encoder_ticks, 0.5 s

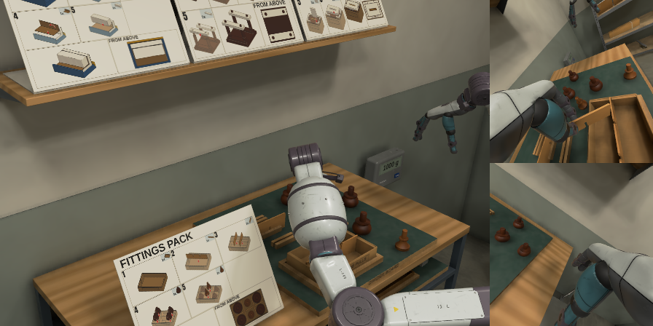R joints 133 55 -63 110 -105 98 -129, 726 -245 266, 0 0 -100, 100 0 0, 119, tips 21 -14 152, 30 130 154, 6 130 155. L joints 113 56 -48 93 100 -87 -25, 770 307 168, 2 0 -100, -48 87 -1, 0, tips 22 -46 153, 32 -65 153, 6 -64 151. Torso joints 285. Base. Camera -192 1451 1026, 68 -60 -43, -65 -76 3
3561,2670,1334,3305,853,3160,576,119,21,-14,152,30,130,154,6,130,155,3330,2683,1496,3102,3181,1063,1763,0,22,-46,153,32,-65,153,6,-64,151,285,0,0,2048

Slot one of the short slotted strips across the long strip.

3563,2669,1335,3304,853,3161,576,119,21,-14,152,30,130,154,6,130,155,3322,2664,1499,3114,3296,992,1586,0,25,-74,142,29,-49,145,7,-55,146,284,0,0,2048
